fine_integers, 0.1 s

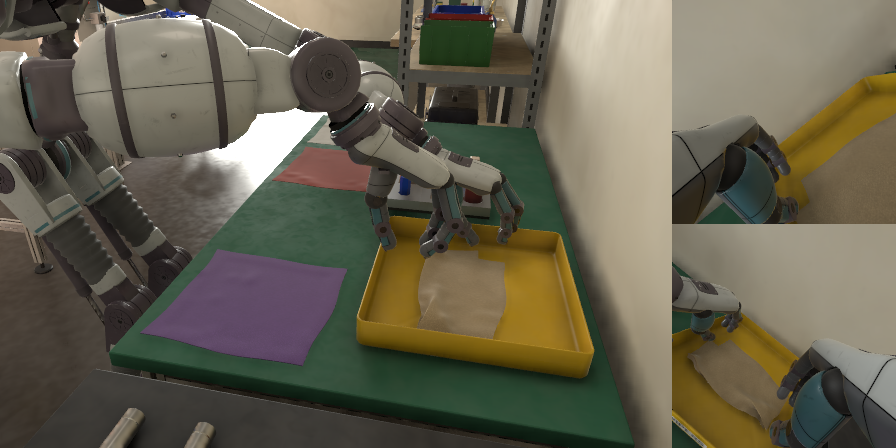R 792 -398 947, 1 0 -100, 99 14 1, 30, tips 21 32 153, 30 83 155, 6 83 154. L 913 -178 849, 34 0 -94, -93 14 -34, 31, tips 21 -32 153, 29 -84 154, 6 -83 154. Base. Camera 840 -1034 1303, -20 86 -47, 97 23 0
79168,-39778,94715,20537,23723,64,3048,2136,3245,15323,2998,8344,15500,604,8322,15441,91305,-17798,84911,-18729,21606,-3374,3087,2143,-3229,15293,2938,-8365,15422,590,-8346,15432,0,0,0

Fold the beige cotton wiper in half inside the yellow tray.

79165,-39790,94704,20539,23725,70,3031,2113,3233,15335,2993,8387,15454,607,8320,15445,91329,-17801,84659,-18727,21604,-3389,3069,2130,-3202,15285,2995,-8397,15406,593,-8344,15436,-4,-4,0
